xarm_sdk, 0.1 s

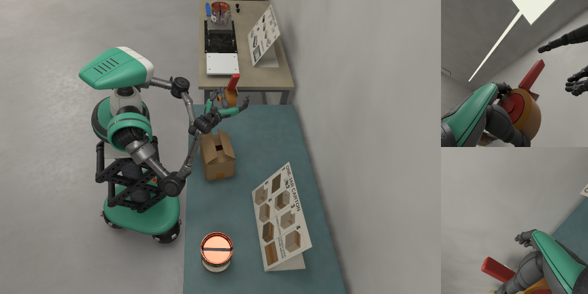R 532 -178 1290, 39 89 24, 91 -33 -26, 96, tips 15 -12 123, 21 106 124, 4 107 125, -13 107 122, -28 105 102. L 528 -83 1164, 98 9 16, 18 -55 -81, 96, tips 15 7 124, 20 -113 119, 3 -110 123, -13 -107 121, -28 -106 101. Base. Camera 194 -1206 2209, 17 62 -77, 97 -22 4
right.set_servo_cartesian([531.9, -178.4, 1289.6, -48.1, -69.2, -63.6])
right.set_gripper_position(850)
right.move_thumb(15.1, -12.0, 122.9)
right.move_index(21.1, 105.8, 123.9)
right.move_middle(4.1, 106.7, 125.0)
right.move_ring(-12.5, 106.6, 121.8)
right.move_little(-28.3, 104.6, 102.1)
left.set_servo_cartesian([528.0, -83.2, 1164.1, -78.9, -34.1, -91.2])
left.set_gripper_position(850)
left.move_thumb(14.6, 7.4, 124.1)
left.move_index(20.3, -113.3, 119.4)
left.move_middle(3.3, -110.0, 123.4)
left.move_ring(-13.2, -107.1, 121.0)
left.move_little(-27.8, -106.4, 100.9)
base.move(0.0, 0.0, 0.0)

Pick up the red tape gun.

right.set_servo_cartesian([548.7, -153.4, 1329.6, -52.8, -69.3, -58.2])
right.move_thumb(15.1, -12.1, 122.9)
right.move_index(21.2, 105.7, 123.9)
right.move_little(-28.4, 104.7, 102.2)
left.set_servo_cartesian([528.4, -82.2, 1164.7, -78.8, -34.1, -91.2])
left.set_gripper_position(787)
left.move_thumb(16.4, -19.4, 127.1)
left.move_index(18.3, -101.9, 123.2)
left.move_middle(5.2, -98.0, 125.2)
left.move_ring(-11.9, -104.4, 122.2)
left.move_little(-27.8, -106.5, 100.9)
base.move(-0.1, -0.1, 0.0)
